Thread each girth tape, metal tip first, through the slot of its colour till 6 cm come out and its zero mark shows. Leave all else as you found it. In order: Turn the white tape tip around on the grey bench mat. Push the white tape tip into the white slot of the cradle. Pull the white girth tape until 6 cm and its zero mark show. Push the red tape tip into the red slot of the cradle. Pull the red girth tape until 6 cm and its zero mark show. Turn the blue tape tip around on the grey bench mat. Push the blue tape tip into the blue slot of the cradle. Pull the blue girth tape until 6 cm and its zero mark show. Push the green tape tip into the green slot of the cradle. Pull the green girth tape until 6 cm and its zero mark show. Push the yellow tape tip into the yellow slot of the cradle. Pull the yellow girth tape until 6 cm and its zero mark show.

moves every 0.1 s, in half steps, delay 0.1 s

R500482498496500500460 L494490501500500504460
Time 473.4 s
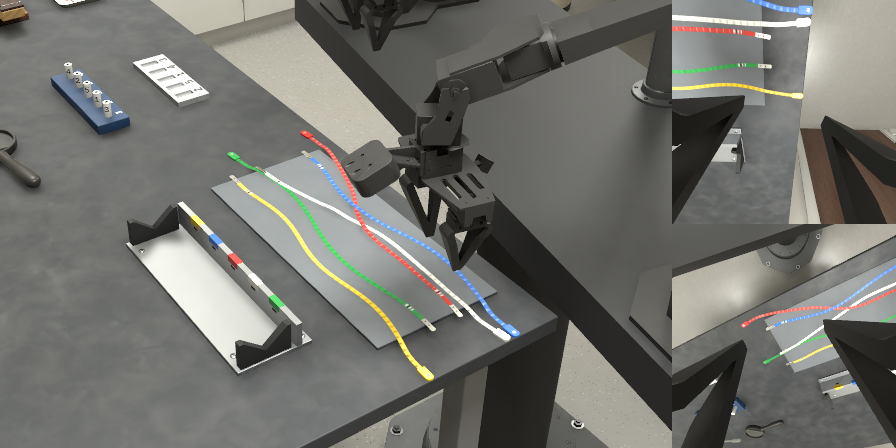C536 R510663576500600502540501408066 L530680477501600500540499408066

R492488497494506501460 L496486498501494506460
R481498494494516501460 L496482496501484510468
R461520490492538501500 L501484492501466510500
R436548489494560499500 L509494487501446510500
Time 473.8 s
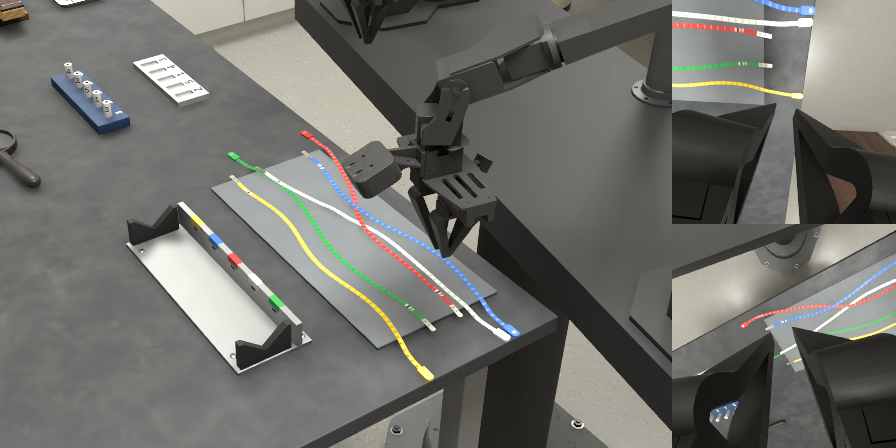C536 R508665575500600500529500404017 L530680477500600500549500413016

R414578489494582499500 L518506484503426508500
R396600489496598498500 L526518483503410506500
R386608484494608501500 L532524482502400504500
R381608478494610501500 L536528482502396504500
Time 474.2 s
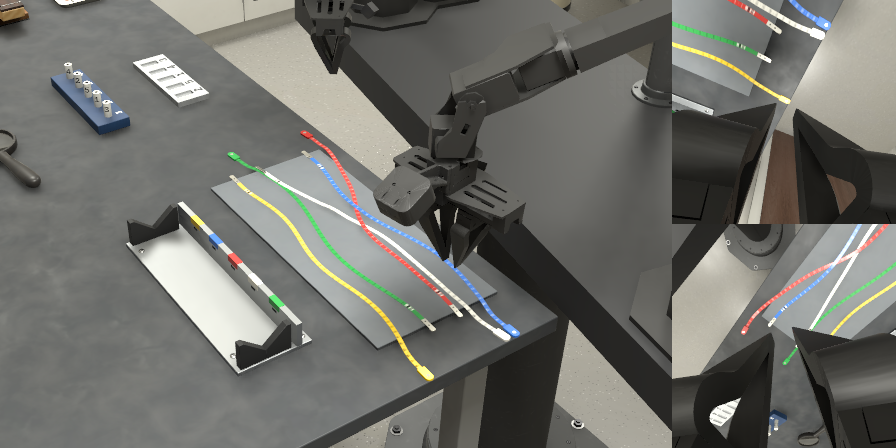C536 R494679573500600498482498402017 L534684475499600501582501443016

R387606476492604503500 L537530484502394504500
R397604479494592503500 L537528484503396506500
R415590479494572503500 L535526486501400506500
R438574481494548503500 L533524488501410506500
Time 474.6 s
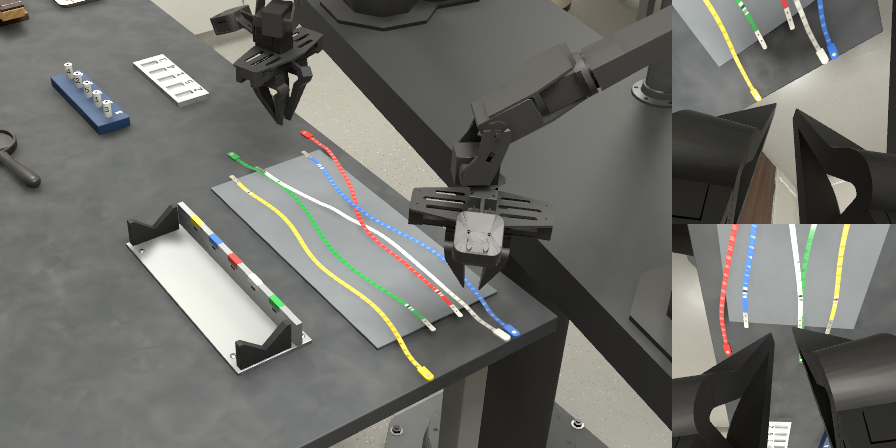C536 R478698572498600498433498426017 L540690472499600501600501500016

R460556484494528503500 L525518491500428504500
R479540490496514502500 L517512492500448504500
R489522493 L510504495500468504500
R493508495498502500500
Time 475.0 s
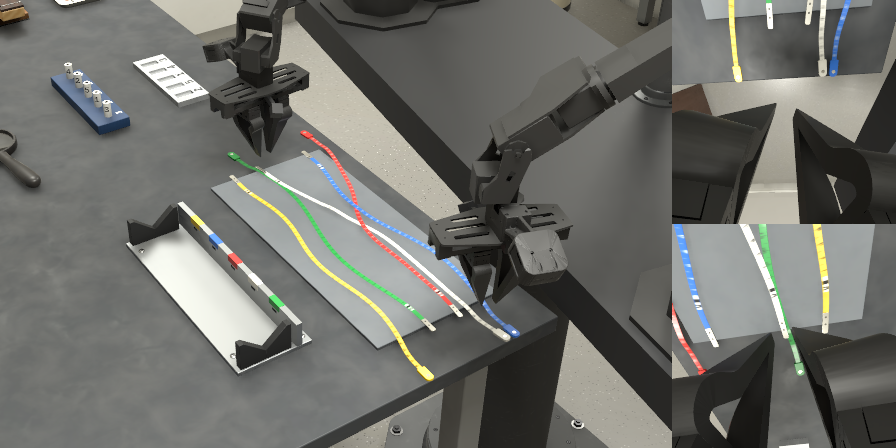C536 R474707571498600498424497435017 L544694471499600501594500534016

hold
hold
R492492497 L496490498498498504500
R483496506498498500500
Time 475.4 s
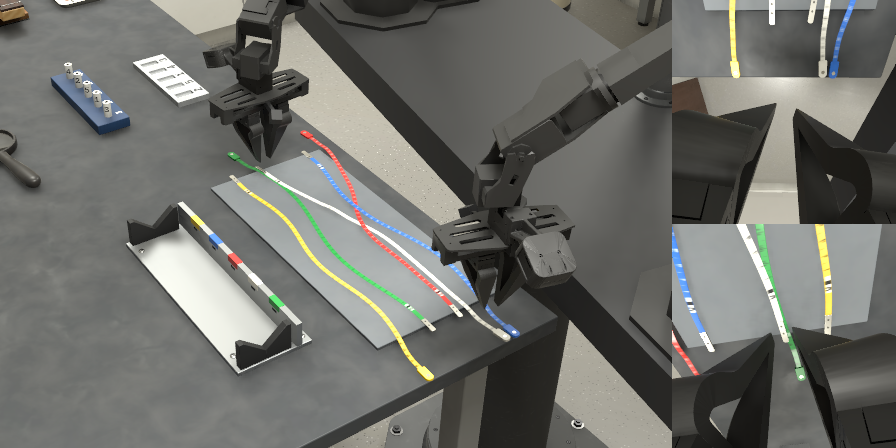C536 R474709571498600499424498435017 L545694471499600501593501536016

R471506515498496498500
R460518524
R455528529498498496500
R464530522
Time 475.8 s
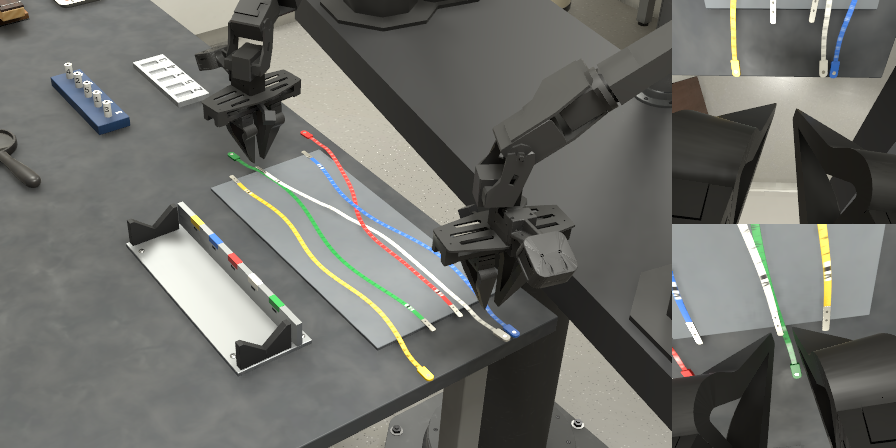C536 R469712574499600499426498433017 L545694471499600500593501537016

R479528510
R487514495496500500500
R488500483
R479490474
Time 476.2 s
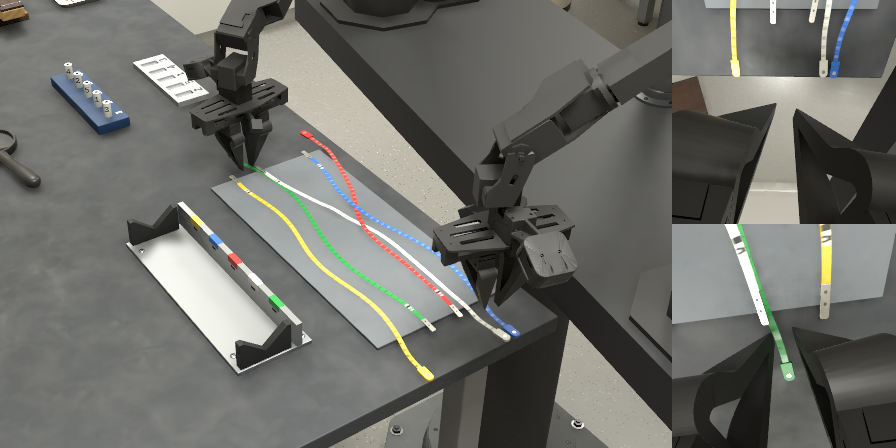C536 R466716576500600499426499433017 L545694471499600500593501537016

R472480467494500503500
R476458466492500503500
R489434471490502505500
R514426478492500503500
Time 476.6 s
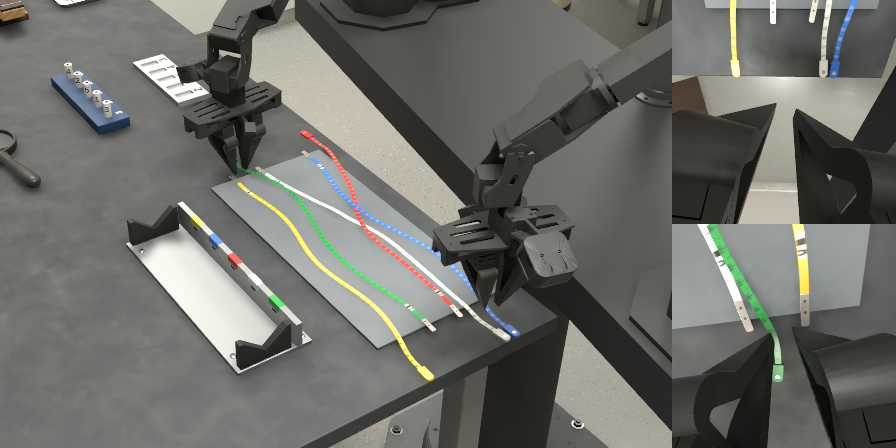C536 R464714572500600498426499433017 L545694471499600500593501537016

R538426482494500503500
R556420478
R562432479
R549464487496498502500
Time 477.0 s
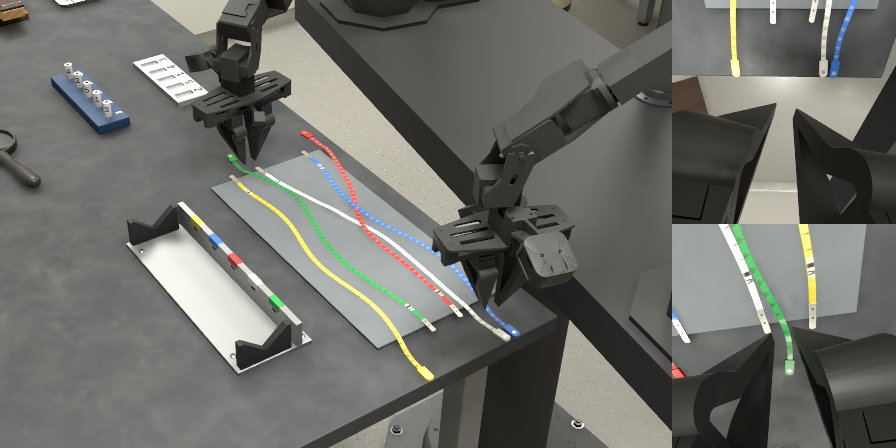C536 R471709571500600499425499433017 L545694471499600500593501537016

R527492493498500500500
R508500495
hold
hold
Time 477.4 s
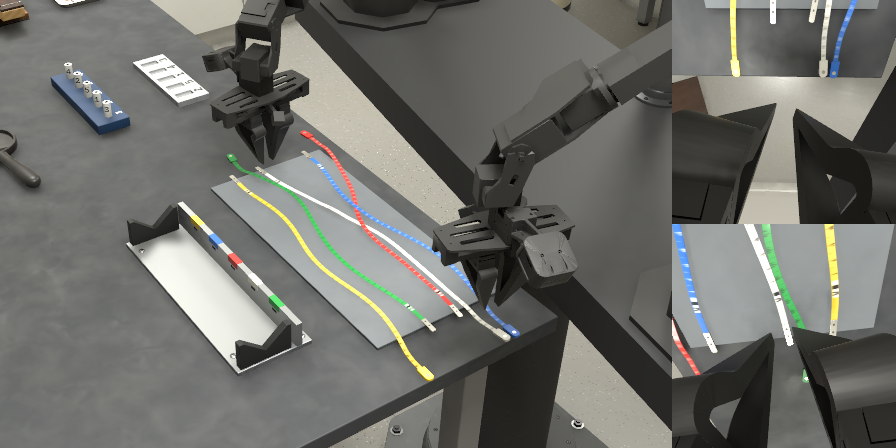C536 R475710571500600499426499433017 L545694471499600500593501537016

hold
R496504500
R494512503498502502500
R492522505498504502500
R490526503
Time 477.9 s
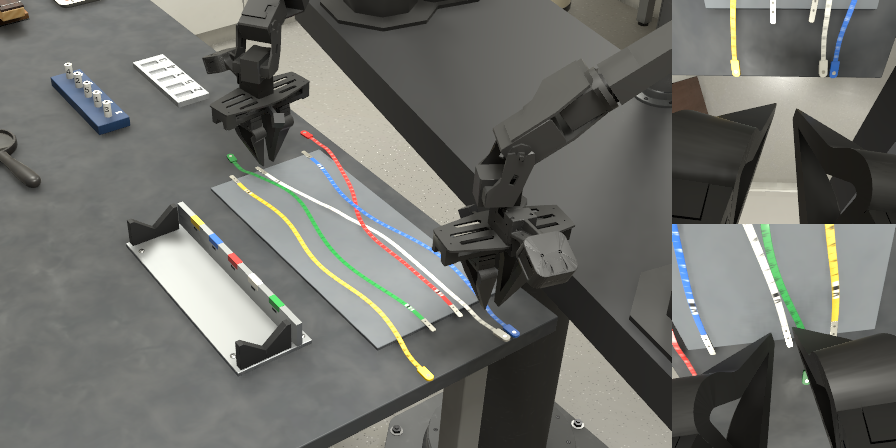C536 R475711571500600499426499433017 L545694471499600500593501537016

R492524503
R494518501
R494508501
R496504498498502500497
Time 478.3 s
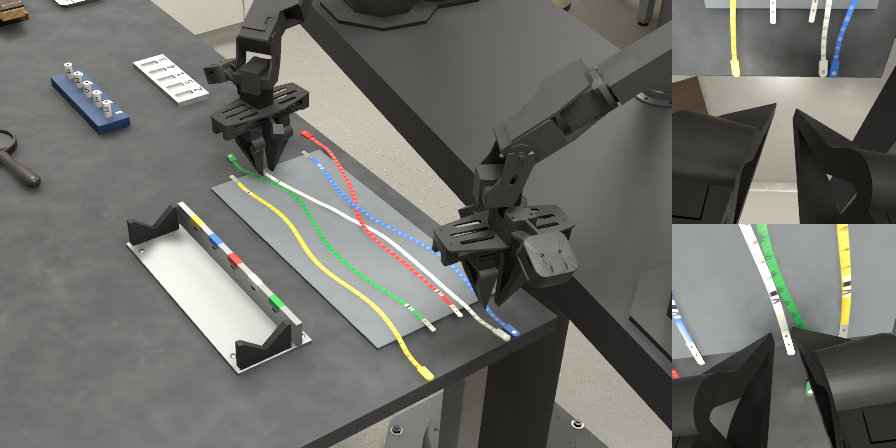C536 R474715571500600499425499434017 L545694471499600500593501537016

hold
R496504498498502502497
hold
R494504499498500502497
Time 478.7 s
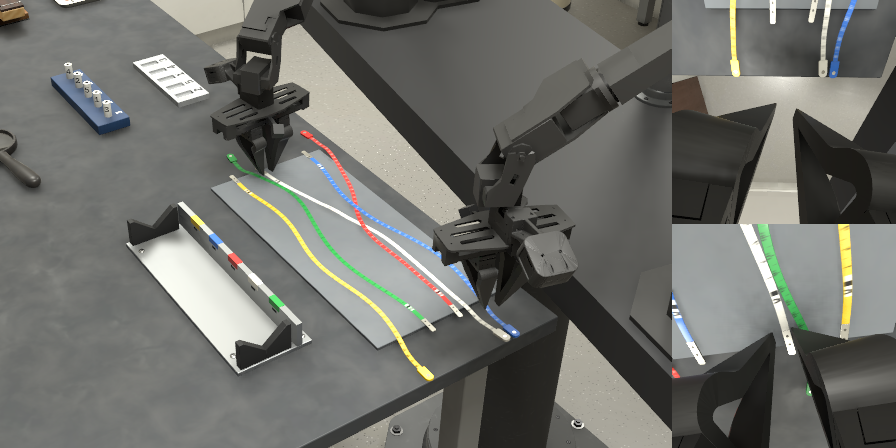C536 R474715572500600499425499434015 L545694471499600500593501537016

hold
R494504497498500500497
hold
R494504497498502500497
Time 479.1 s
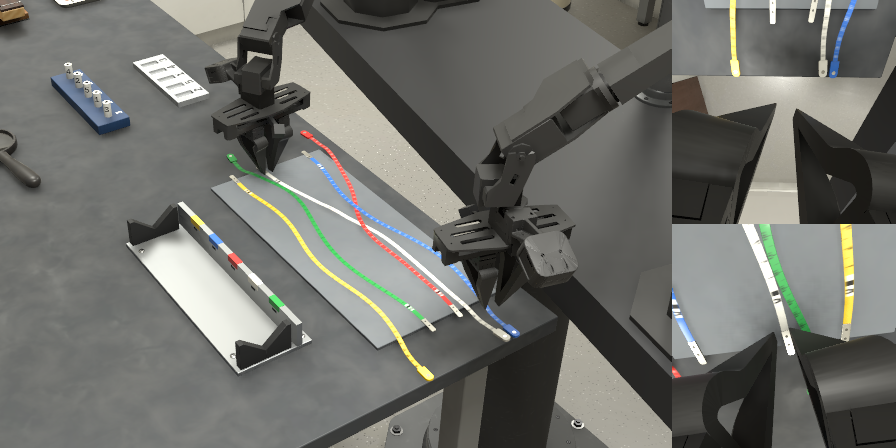C536 R474715572500600499425499434012 L545694471499600500593501537016

hold
R494504497498502500497
hold
hold
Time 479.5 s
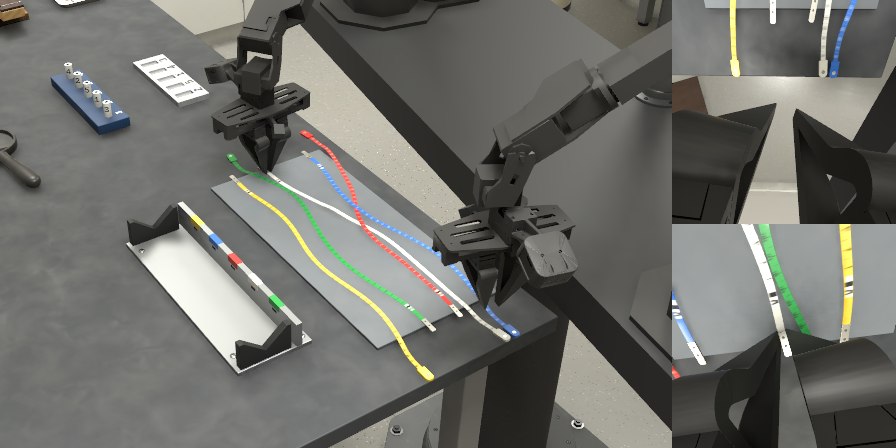C536 R474715571499600498425498434006 L545694471499600500593501537016

hold
hold
R494504501500500500509
hold
R494500499
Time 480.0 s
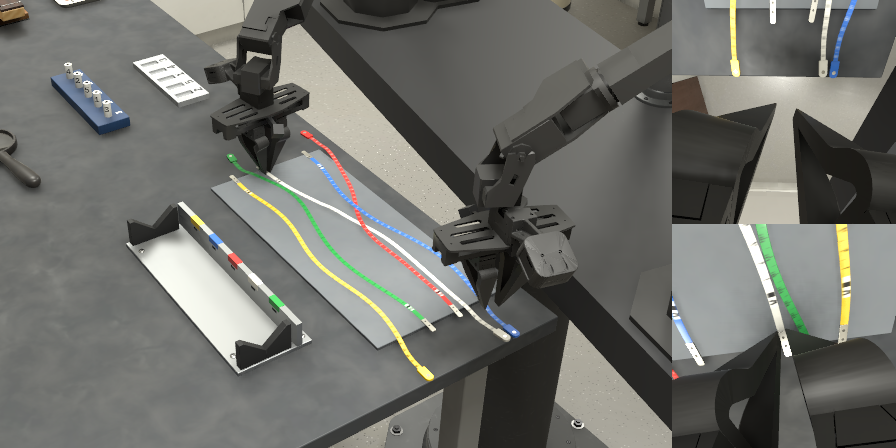C536 R474715571499600498425498434006 L545694471499600500593501537016

R493474491494500503509
R492444481490498503500
R490428477490488505509
R487420473490474505500
R485430469492452503500
R482448468496428502500
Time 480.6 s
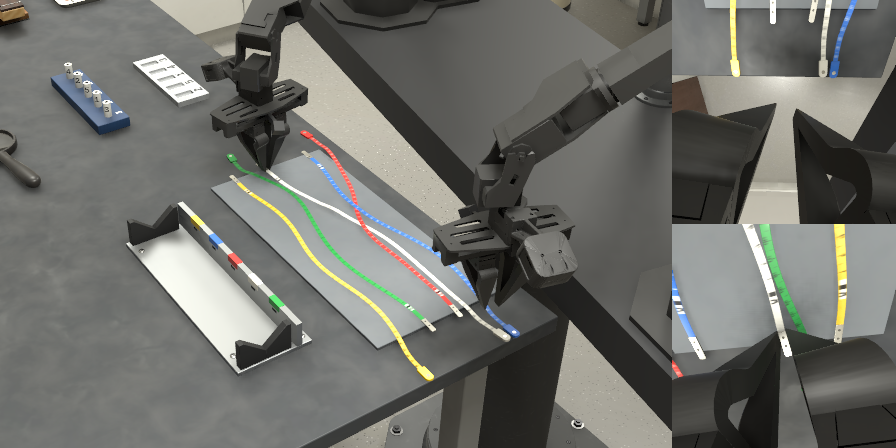C536 R474712570500600498431499427006 L545694471499600500593501537016

R480460462496408502500
R480476460498396502500
R481478458498390504500
R485476453497388506500
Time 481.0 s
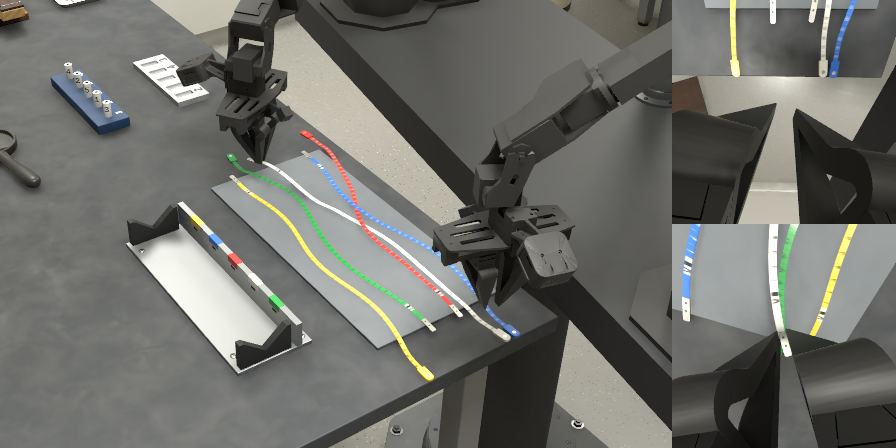C536 R472708566500600498478498402006 L545694471499600500593501537016

R493476450495386509500
R502478445493386511500
R512480440491384513500
R519478436488384515500
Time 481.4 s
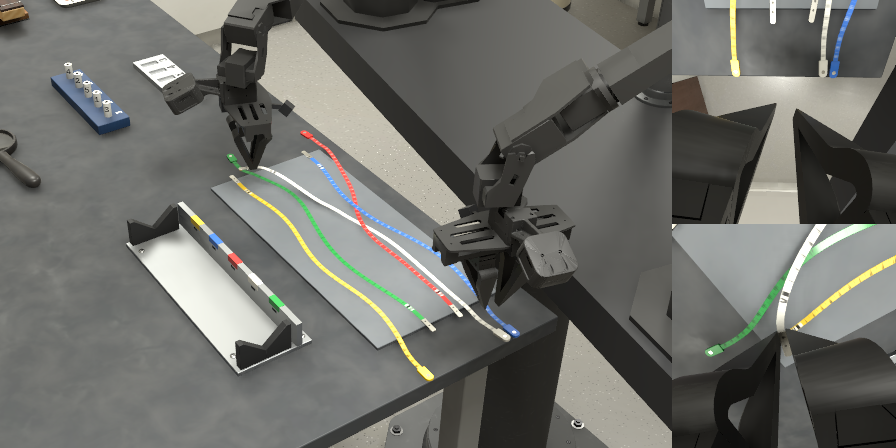C536 R470707559498600497543498410006 L545694471499600500593501537016

R528468439484386516500
R536456440479386514500
R550456444475386513500
R567456447471386511500
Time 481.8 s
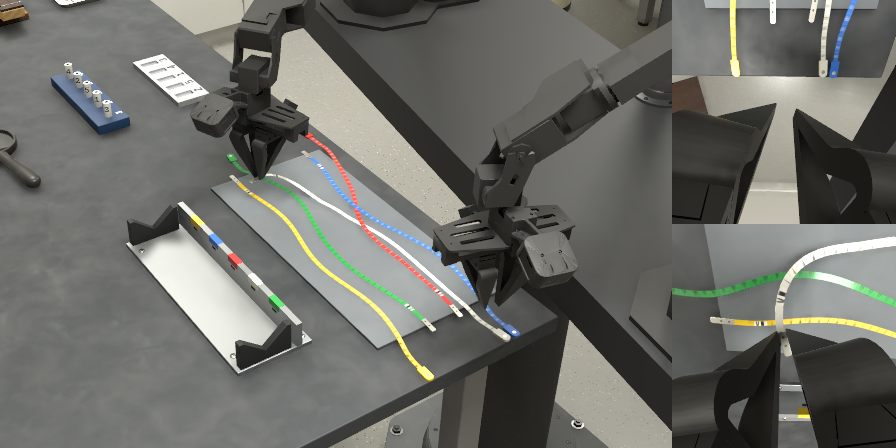C536 R476706551497599488593499464006 L545694471499600500593501537016

R589454448465390508500
R605448445460394502500
R608460436459402496500
R603480429463414492500
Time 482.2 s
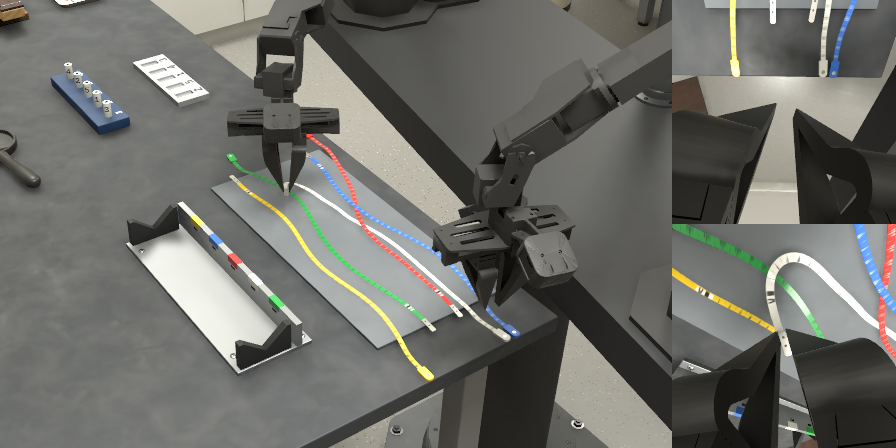C536 R488707545506597476598499519006 L545694471499600500593501537016

R588494424469434489500
R573514426477456490500
R552518440485476492500
R537512452
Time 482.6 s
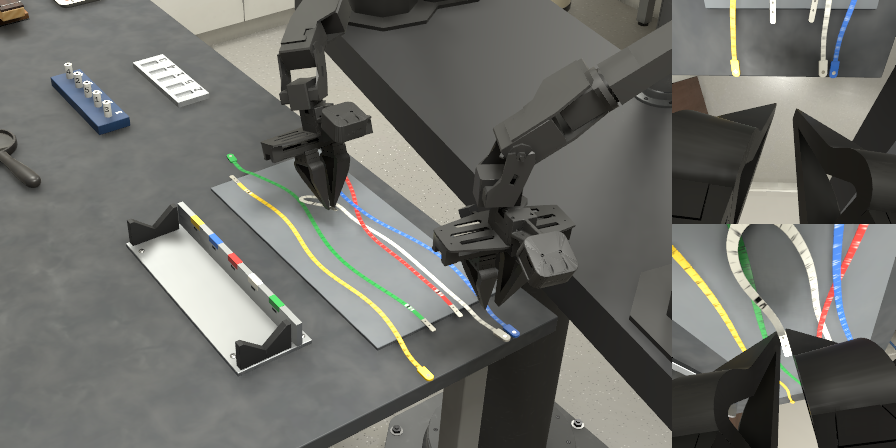C536 R502709535521592467584500554006 L545694471499600500593501537016

R520502466
R509494475494498499522
R504486481
R502482486494500501500
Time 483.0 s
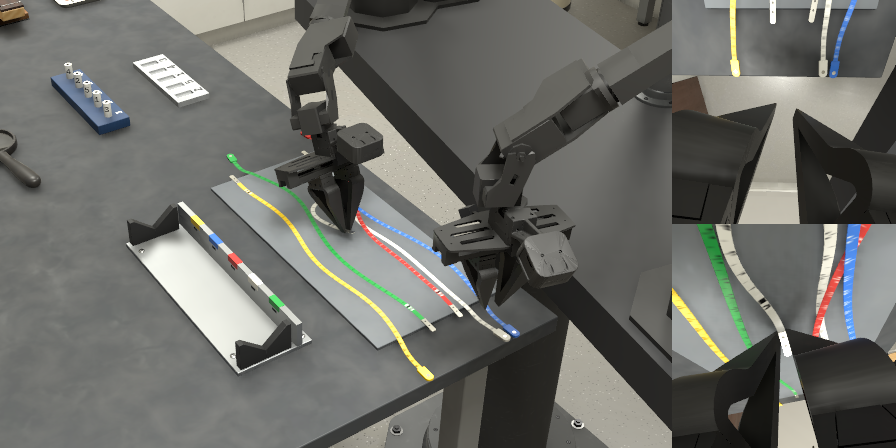C536 R505713531524591467583499557027 L545694471499600500593501537016

hold
hold
hold
hold
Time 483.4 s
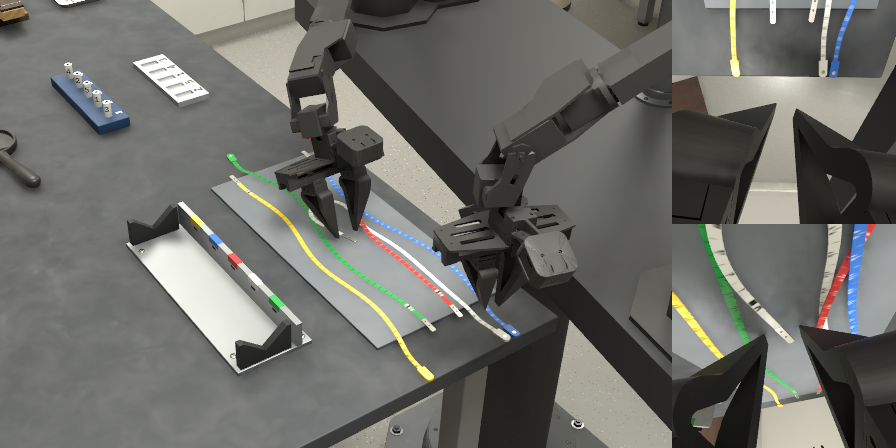C536 R505714531524591467582499557028 L545694471499600500593501537016

hold
R497456490
R493436493494500501488
R492416497494504501500
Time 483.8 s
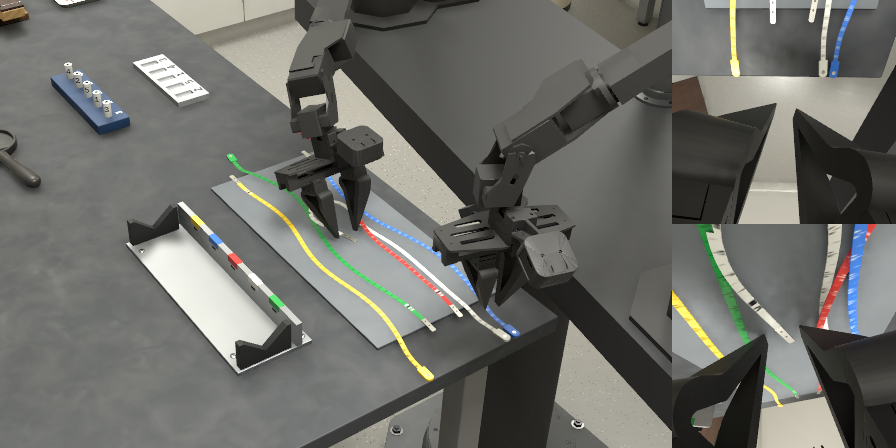C536 R505714531524591467582499557028 L545694471499600500593501537016

R488398497492512503500 L494490501
R482386504490530503500 L485496512500496504500
R480394516492548505500 L473500525500492502500
R479412526496570504500 L455504551500486500500
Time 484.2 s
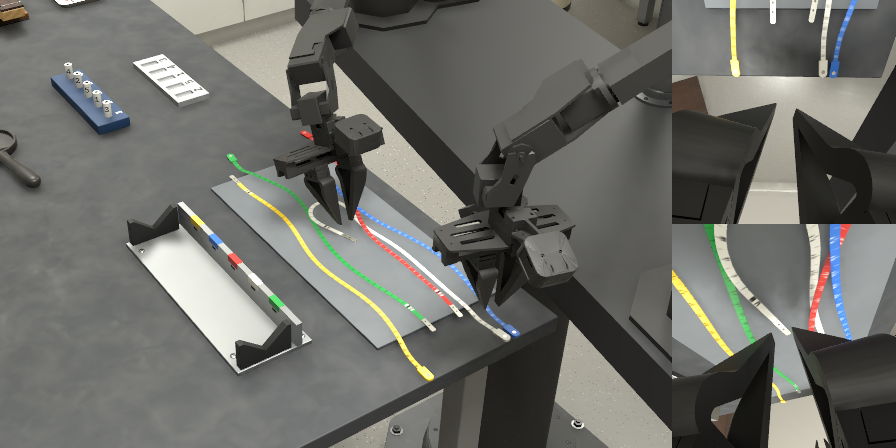C536 R504707533521592467587498548016 L545694472499600500592501539016

R482430534500584504500 L440504575500482500500
R486442538502592504500 L426504598500476500500
R486448542504594504500 L416506616500472500500
R485450544504596502500 L411508626500470502500
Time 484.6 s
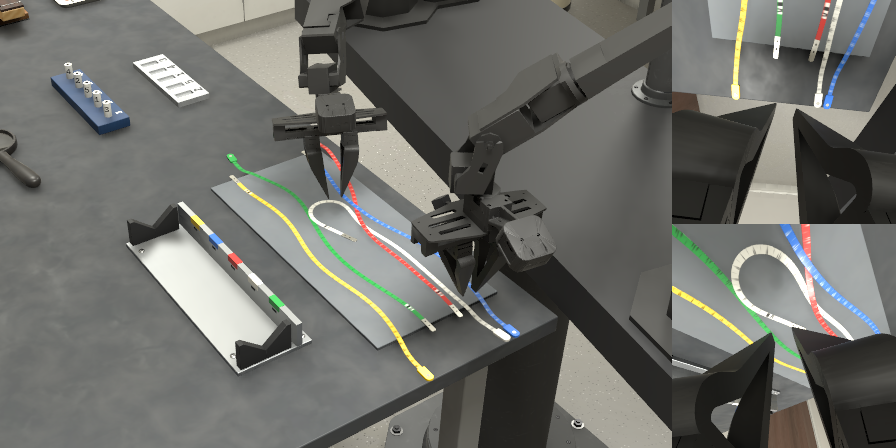C536 R500703541501595468600497493016 L535697485501600500585499552016

R481450546506598499500 L411508630500468502500
R477452549506598497500 L410510632502468502500
R477454551506598495500 L408510635502468502500
R477454551503600494500 L408512635502468502500
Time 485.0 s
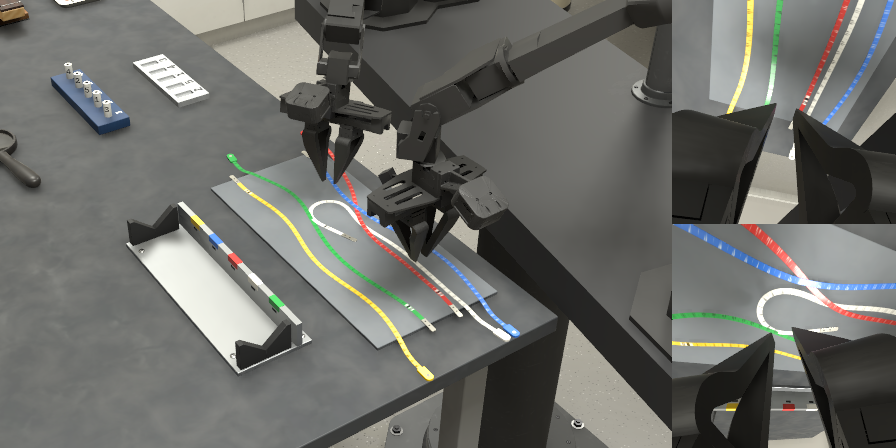C536 R497703549488597478583497445016 L523699503502600500575499566016

R479456552503600492500 L410512632502470502500
R481458552501600488500 L416518620502474502500
R480458554499602486500 L424524603502478504500
R478460555497604486500 L440530577502484504500
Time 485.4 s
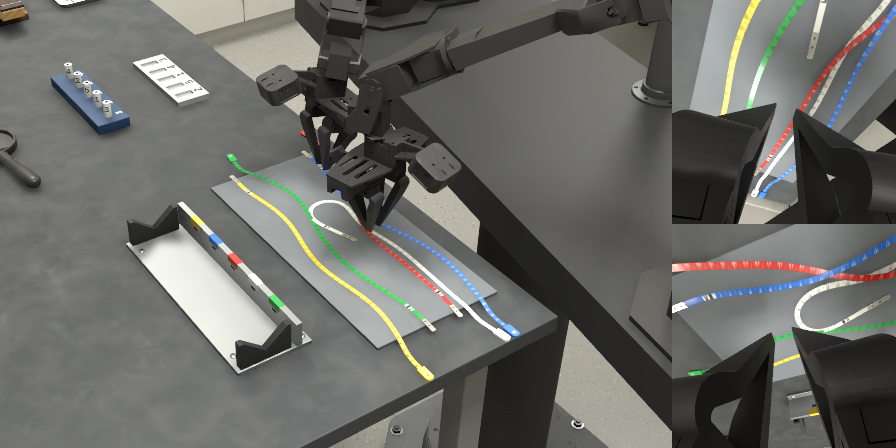C536 R495703559485598491539498408016 L511703523502600501562498578016

R478460555495604487500 L454530555
R481460552492602485500 L470522535502496504500
R483462552490602485500 L478512522
R483462552488602485500 L483502514
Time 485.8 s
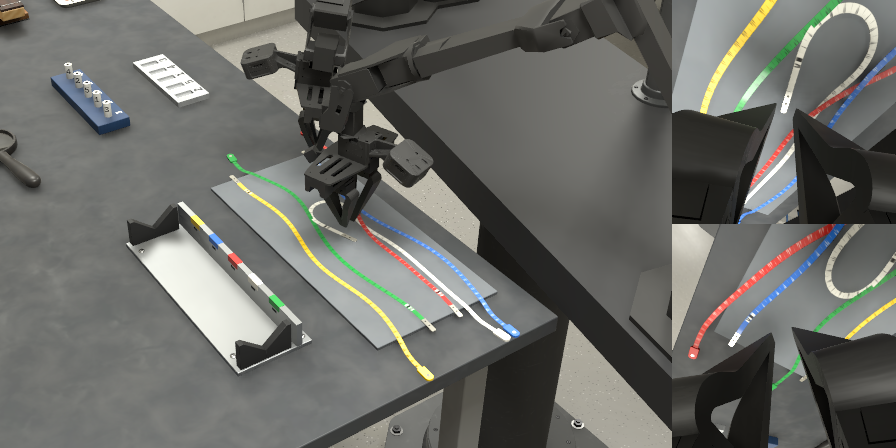C536 R492703568490600500480498402016 L505710531502600501558498581016

R485466552487600487500
R487474546485588490500
R490488539485574492500 L489486509
R493512531489554495500 L489486509
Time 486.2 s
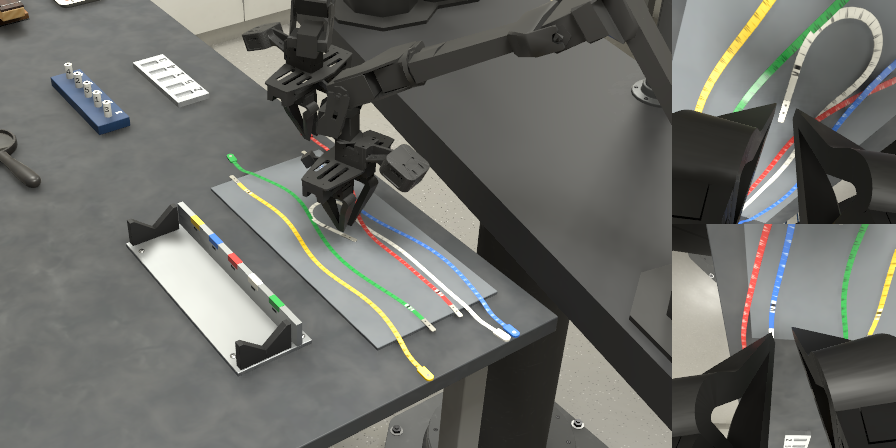C536 R490703578497600500431498428016 L504711531502600501558498582016

R495532525494536497500
R496530515496518498500
R497522506
R496512502
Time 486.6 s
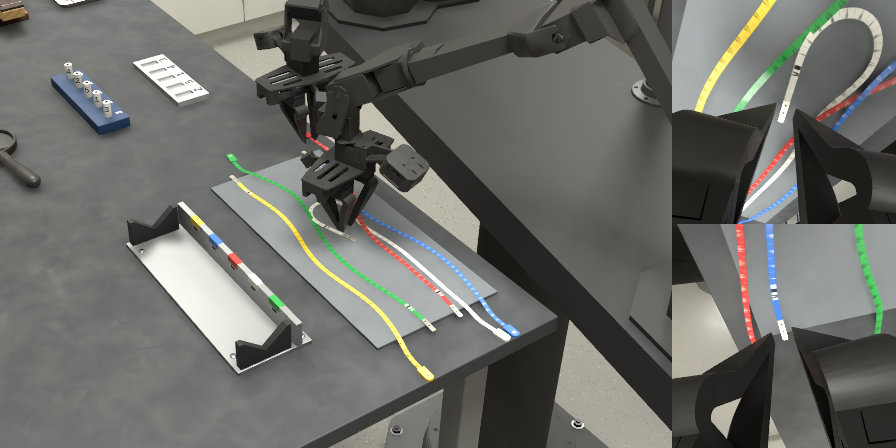C536 R490709582499600499418499442016 L504711531502600501558498582016

hold
hold
hold
L495496507
L499506506500500504500
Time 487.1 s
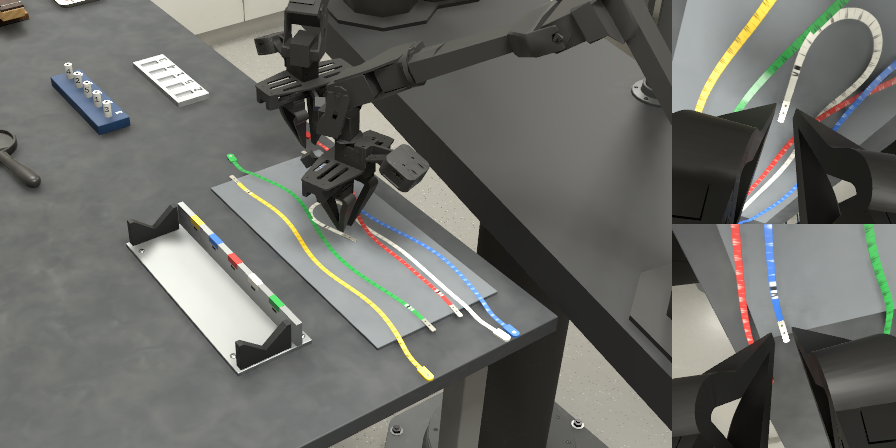C536 R490710583499600499418499443016 L504711531502600501558498582016

L500514504
L502520504
L500516504500502502500
L498512504
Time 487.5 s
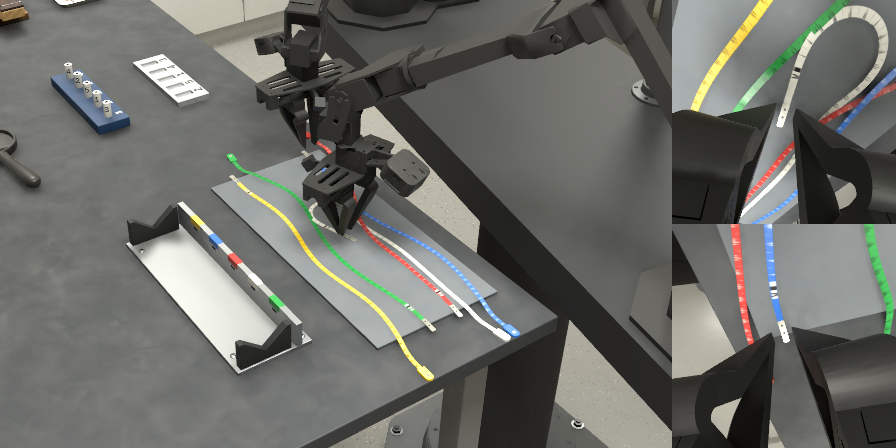C536 R490710583499600499418499443016 L504714531501600501558499582016

L498504504
L498502504500502502497
hold
L498502504500502502497
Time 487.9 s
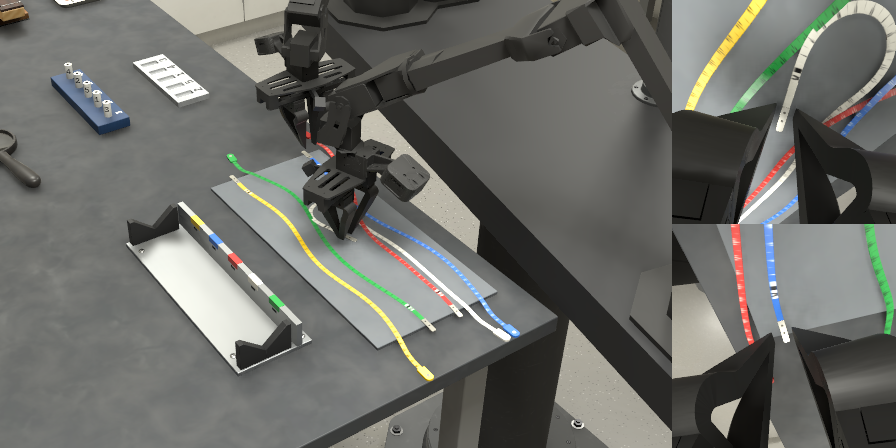C536 R490710583499600499418499443016 L505715531501600500558499581013

L498502502500500502497
hold
L496502500500500502497
hold
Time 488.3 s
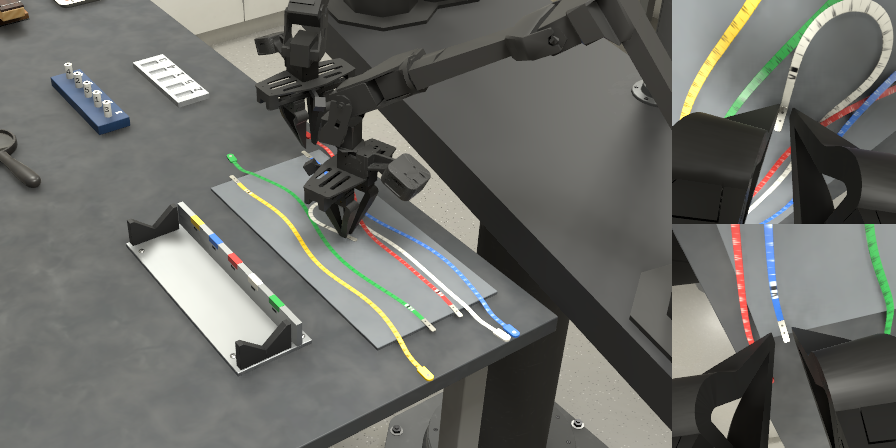C536 R490710583499600499418499443016 L505715532501600500559499581006

L498502498500498502497
hold
hold
L500502496500500500507
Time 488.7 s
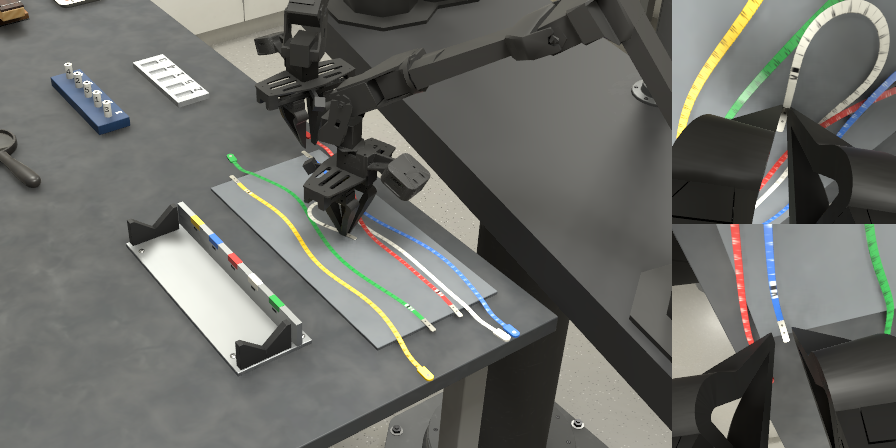C536 R490710583499600499418499443016 L504715532500600501558499581005

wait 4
L502502496500500500509
hold
L502502496500500500509
hold
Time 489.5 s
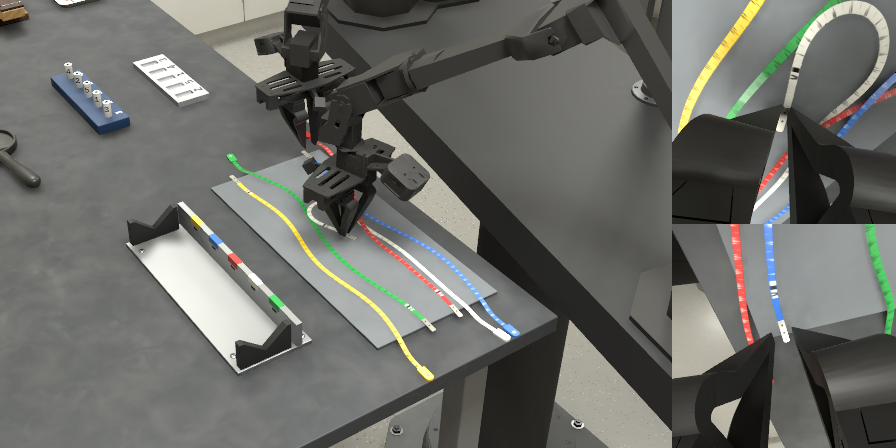C536 R490710583499600499418499443016 L504715532500600501558499581006

L502500496
L500496496500500500509
L492476501502500504500
L485454506505504508500
L482442502505516508500
L481432496503530508500
R498494496 L479426488503552508500
L478430478501572508500
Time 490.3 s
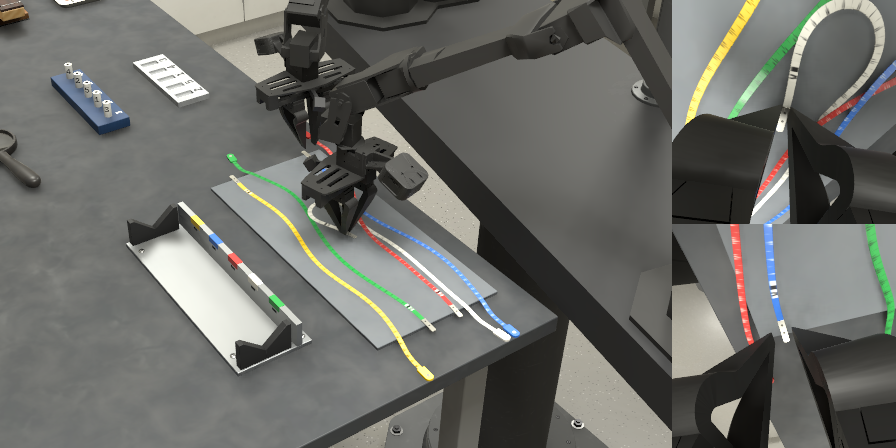C536 R490710583499600499418499443016 L504712531501600501570499571006

L483442470497590506500
L484452463494600505500
L486458459492604505500
L485462455491606507500
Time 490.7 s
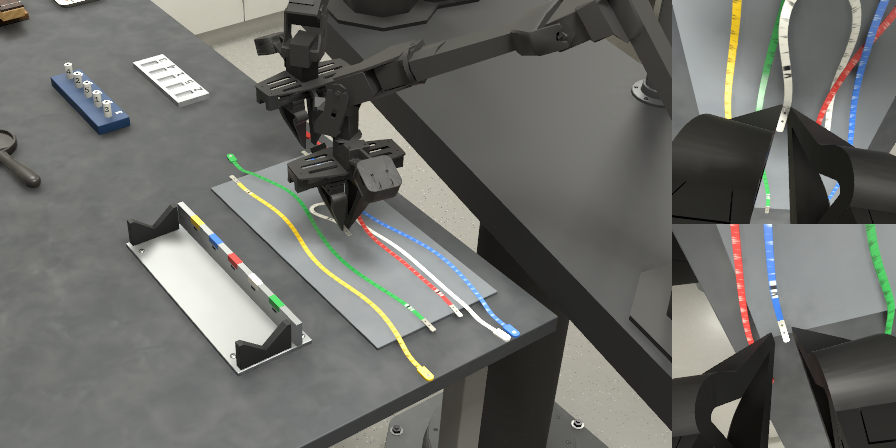C536 R490710583499600499418499443016 L504709526502600497595499530006

L485464451489606509500
L481468450487606511500
L470470449486604516500
L456472444486598518500
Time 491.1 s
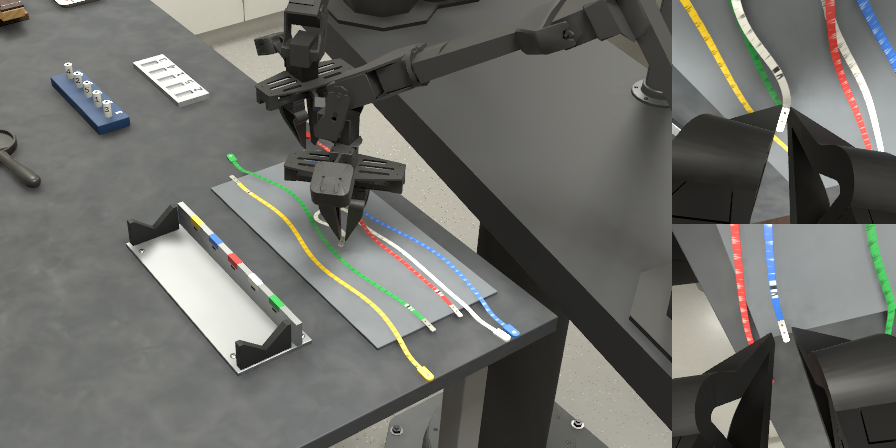C536 R490710583499600499418499443016 L502709518496599490592499461006

L431480441486586520500
L413490439488572519500
L407496441490552519500
L410502447494536515500
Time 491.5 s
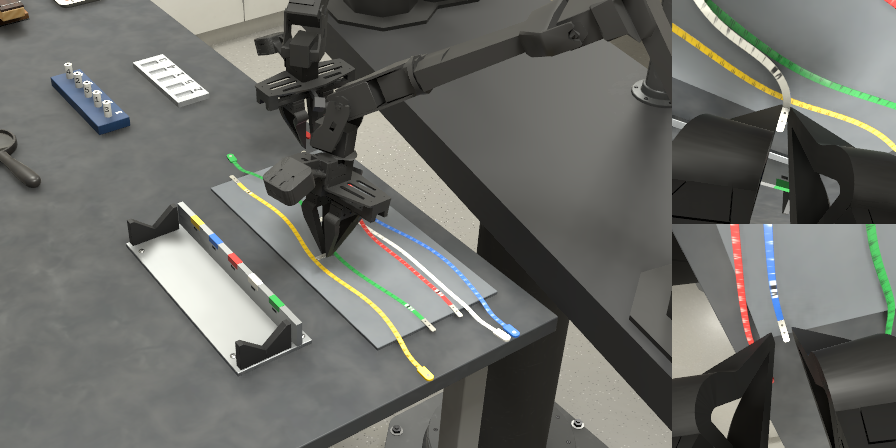C536 R490710583499600499418499443016 L494709510485598487568501427006

L425500460
L442496470
L458490480
L469488489
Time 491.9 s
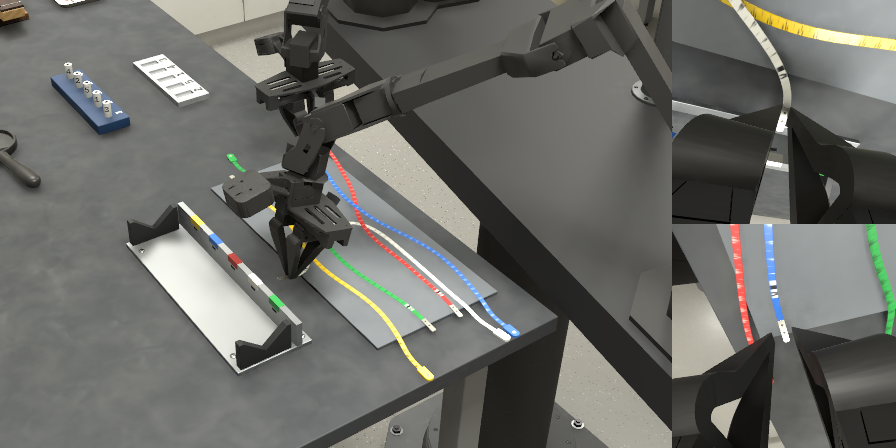C536 R490710583499600499418499443016 L485711503481597487559501419006

L475484495
L480484498
hold
L486484499
